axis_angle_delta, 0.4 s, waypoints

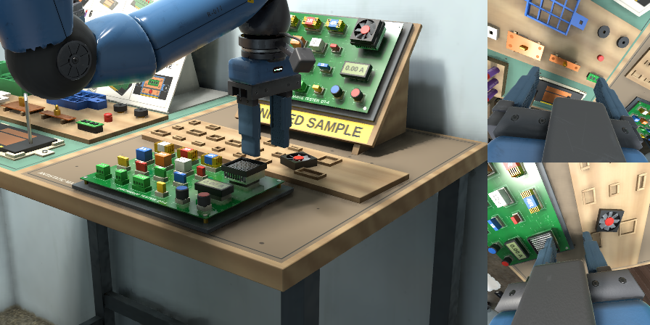R 463 -311 884, 0 -1 -100, 97 -22 0, 47. L 531 174 957, 9 -1 -100, 14 -99 2, 94. Base. Camera -413 -874 1217, 78 53 -33, 56 -83 -2

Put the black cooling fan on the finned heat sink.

right position: 7.7 -1.0 -1.8; rotation: -0.01 -0.02 -1.00 12.4
left position: 0.1 0.0 -0.1; rotation: -0.06 1.00 -0.02 0.1
base: 0.0 0.0 0.0
